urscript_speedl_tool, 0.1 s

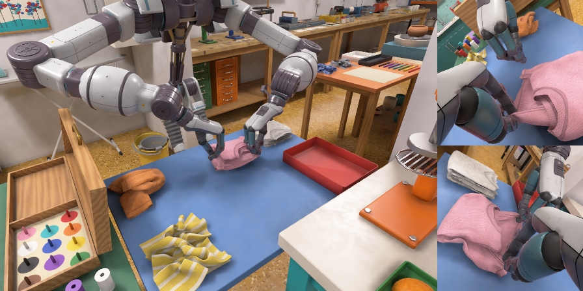R -45 519 806, 7 100 -4, 99 -7 16, 0, tips 22 60 151, 30 71 155, 7 50 149. L 116 522 838, 1 100 -6, 77 4 63, 0, tips 22 -53 151, 30 -72 155, 6 -65 152. Base. Camera 585, -2 51 86, 100 5 0

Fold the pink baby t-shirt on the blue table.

speedl(in_tool([-0.045, -0.017, -0.068, 0.00, -0.24, -0.27]), a=5) # right
rq_move(254) # right
set_thumb([-0.020, -0.127, 0.075]) # right
set_index([0.001, 0.072, 0.041]) # right
set_middle([0.000, 0.079, 0.019]) # right
speedl(in_tool([0.003, -0.017, -0.061, 0.01, -0.25, 0.05]), a=5) # left
rq_move(255) # left
set_thumb([0.000, 0.000, 0.000]) # left
set_index([-0.004, 0.011, 0.004]) # left
set_middle([0.000, 0.000, 0.000]) # left
set_base([0.000, 0.000, 0.00])
